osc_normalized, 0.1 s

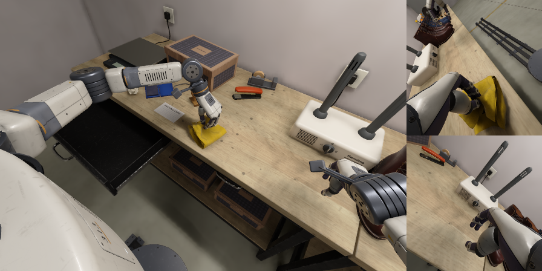R 566 -334 1032, 9 1 -100, 99 7 9, 34, tips 15 22 125, 24 71 125, 6 71 125, -10 40 66, -21 39 60. L 589 103 959, 0 13 -99, -4 99 13, 0, tips 14 -37 125, 24 -51 125, 7 -51 126, -10 -43 56, -22 -42 51. Base. Camera 166 -186 1510, 52 37 -77, 61 -79 3

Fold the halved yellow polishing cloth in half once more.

[0.000, 0.000, 0.000, 0.000, 0.000, 0.000, 0.31, 0.000, 0.000, 0.000, 0.000, 0.000, 0.000, 0.000, 0.000, 0.000, 0.000, 0.000, 0.000, 0.000, 0.000, 0.000, 0.010, 0.017, -0.029, 0.049, 0.001, -0.007, 1.00, 0.000, 0.000, 0.000, 0.000, 0.000, 0.000, 0.000, 0.000, 0.000, 0.000, 0.000, 0.000, 0.000, 0.000, 0.000, 0.000, 0.000, 0.000]
